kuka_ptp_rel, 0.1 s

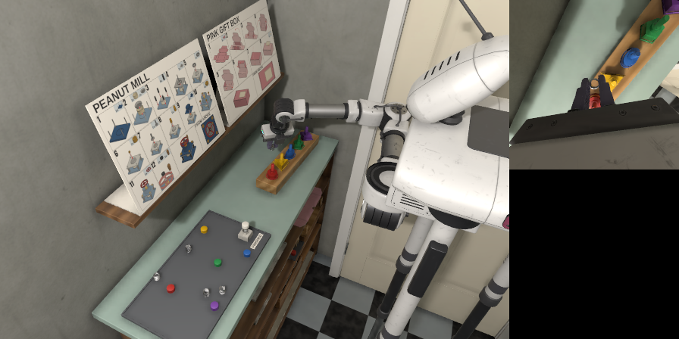R joints 87 100 -85 113 -101 83 -106, 694 -288 146, 28 -29 -92, -72 -69 0, 17. Torso joints 615. Base. Camera 233 817 1015, 34 -69 -64, -90 -44 1

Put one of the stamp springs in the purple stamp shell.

PTP_REL {A1 1.41, A2 0.06, A3 -0.27, A4 -1.60, A5 -0.22, A6 -0.39, A7 -1.42}
GRIP(0.0)
